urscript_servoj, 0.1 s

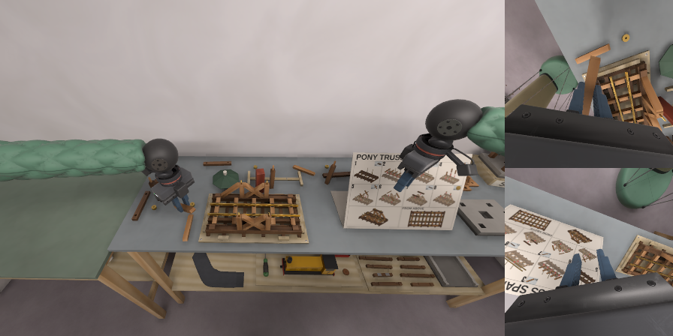R joints 117 82 -119 131 91 -86 16, 542 -428 1162, 0 0 -100, -54 84 0, 30. L joints 88 63 -103 134 81 -78 -52, 529 240 1053, -4 -5 -100, 83 -56 0, 17. Torso joints 829. Base. Head 1 43. Camera 144 1 1593, 73 2 -69, 3 -100 0
servoj([2.0334, 1.4292, -2.0740, 2.2907, 1.5839, -1.4972, 0.2711]) # right
rq_move(186) # right
servoj([1.5301, 1.1017, -1.8009, 2.3441, 1.4205, -1.3529, -0.9126]) # left
rq_move(216) # left
set_torso([0.829])
set_base([0.000, 0.000, 0.0000])
set_head([0.0252, 0.7498])

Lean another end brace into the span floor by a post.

servoj([2.0298, 1.4298, -2.0766, 2.2913, 1.5792, -1.4926, 0.2715]) # right
servoj([1.5048, 1.0743, -1.7702, 2.3335, 1.4741, -1.2917, -0.7702]) # left
rq_move(255) # left
set_torso([0.832])
set_base([0.000, 0.000, 0.0006])
set_head([0.0226, 0.7494])
